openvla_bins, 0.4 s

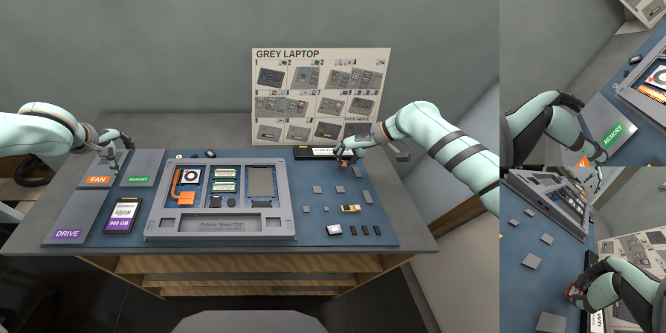R 290 -16 645, 0 64 77, -93 -29 23, 13, tips 13 26 104, 19 48 104, 5 54 106. L -333 -23 555, 0 64 77, -2 77 -64, 76, tips 13 5 105, 20 -84 105, 5 -84 105. Base. Head 0 43. Camera 527, 0 -64 -77

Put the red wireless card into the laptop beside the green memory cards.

127 127 126 128 127 127 1 128 128 128 128 128 128 128 128 128 128 128 128 128 128 128 241 128 128 128 128 128 128 128 128 128 128 128 128 128 128
